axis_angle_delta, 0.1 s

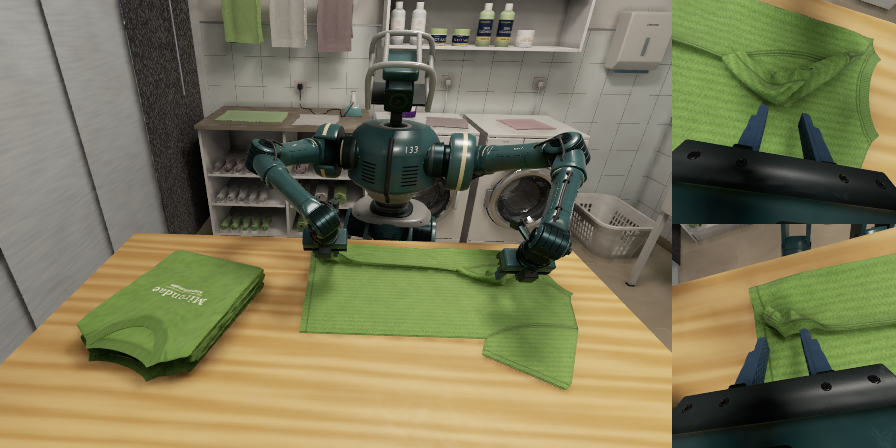R 401 -130 55, -61 -13 -78, -21 98 1, 40. L 397 345 62, -58 -12 -81, -20 98 0, 40. Base. Camera 1283 101 621, -86 -20 -46, -23 97 2

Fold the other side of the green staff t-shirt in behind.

right position: 1.0 0.2 1.3; rotation: 0.12 -0.99 0.00 4.7
left position: 1.0 0.2 1.2; rotation: 0.18 -0.98 0.00 4.3
base: 0.0 0.0 0.0
